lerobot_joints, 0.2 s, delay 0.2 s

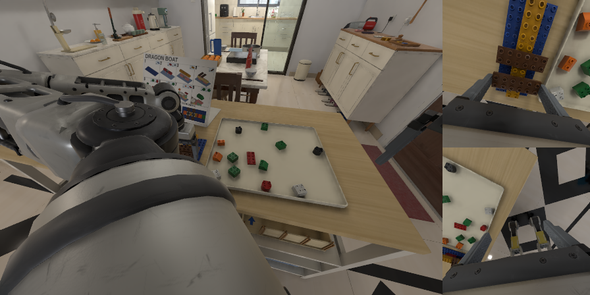R joints 111 9 -89 86 -69 96 -102, 402 27 263, 0 0 -100, 0 -100 0, 110. L joints 81 137 -99 138 83 -75 53, 124 451 69, 0 0 -100, 78 -62 0, 95. Torso joints 373. Base. Head 62 44. Camera 79 72 450, 34 63 -70, 88 -47 0
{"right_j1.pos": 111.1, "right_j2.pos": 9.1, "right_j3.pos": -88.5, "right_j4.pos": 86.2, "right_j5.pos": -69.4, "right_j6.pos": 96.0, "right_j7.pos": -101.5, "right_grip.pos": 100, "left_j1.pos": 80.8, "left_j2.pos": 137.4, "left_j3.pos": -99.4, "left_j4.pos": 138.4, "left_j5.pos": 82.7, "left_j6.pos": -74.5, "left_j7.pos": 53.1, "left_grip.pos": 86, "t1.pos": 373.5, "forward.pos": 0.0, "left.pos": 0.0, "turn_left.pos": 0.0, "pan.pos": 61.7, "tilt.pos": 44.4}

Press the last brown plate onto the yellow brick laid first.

{"right_j1.pos": 111.1, "right_j2.pos": 9.1, "right_j3.pos": -88.6, "right_j4.pos": 86.2, "right_j5.pos": -69.4, "right_j6.pos": 95.9, "right_j7.pos": -101.5, "right_grip.pos": 100, "left_j1.pos": 80.7, "left_j2.pos": 136.9, "left_j3.pos": -100.1, "left_j4.pos": 138.1, "left_j5.pos": 82.2, "left_j6.pos": -74.0, "left_j7.pos": 53.3, "left_grip.pos": 77, "t1.pos": 373.5, "forward.pos": 0.0, "left.pos": 0.0, "turn_left.pos": 0.0, "pan.pos": 61.5, "tilt.pos": 44.4}
